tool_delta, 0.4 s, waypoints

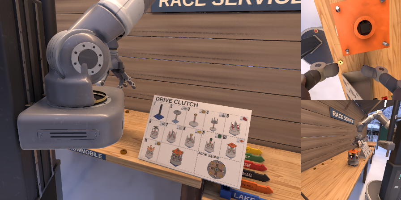R -175 234 948, 1 100 2, 60 -2 80, 41, tips 0 -35 157, 30 124 157, 0 30 160, -30 125 157. Base. Camera 496, 1 27 96, 100 -5 0

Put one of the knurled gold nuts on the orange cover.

R425469591500500490492t500505500i500500500m500497500r500500501 B500500500
